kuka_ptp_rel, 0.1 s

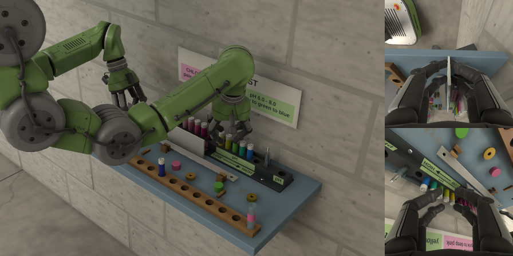R joints 16 5 41 65 156 121 -5, 591 -261 105, 27 24 -93, -67 74 0, 22, tips 19 -19 147, 18 19 147, -18 16 146, -18 -17 146. L joints -2 18 22 57 163 116 -35, 576 86 25, 0 -37 -93, 100 0 0, 0, tips 18 6 146, 18 -8 146, -18 -7 146, -18 6 146. Torso joints 793. Base. Camera -230 -861 770, 63 56 -54, 66 -75 1

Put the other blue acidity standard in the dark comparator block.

R: PTP_REL {A1 -1.15, A2 -4.88, A3 1.40, A4 4.61, A5 -0.67, A6 0.82, A7 2.29}
R: GRIP(22.7)
L: PTP_REL {A1 -0.01, A2 0.10, A3 -0.07, A4 -0.10, A5 0.03, A6 -0.07, A7 0.02}
